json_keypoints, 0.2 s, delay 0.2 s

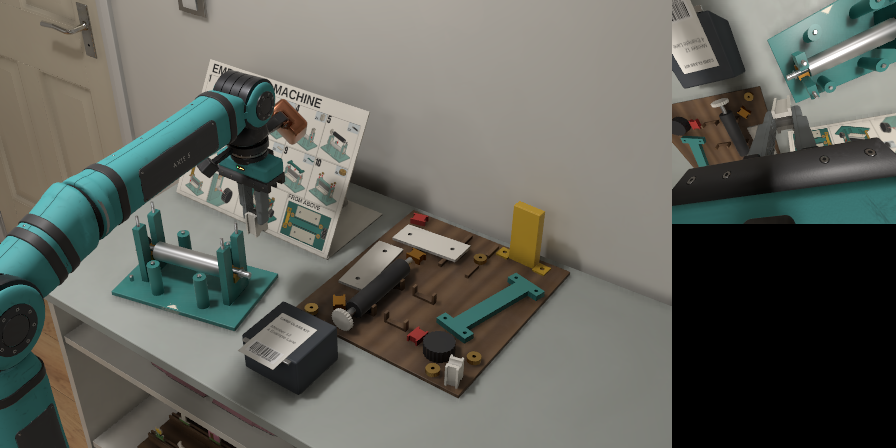R 566 -139 196, -1 -1 -100, 33 94 -1, 22. Base. Camera -660 -690 1117, 77 26 -58, 29 -96 -3
{"arm": {"points": [566.9, -137.8, 315.5, 559.3, -158.6, 195.7, 573.4, -119.0, 195.3]}, "base": [0.0, 0.0, 0.000]}

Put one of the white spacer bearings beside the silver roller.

{"arm": {"points": [555.7, -87.5, 305.3, 553.1, -97.3, 185.3, 556.0, -77.5, 185.3]}, "base": [0.1, 0.0, 0.000]}
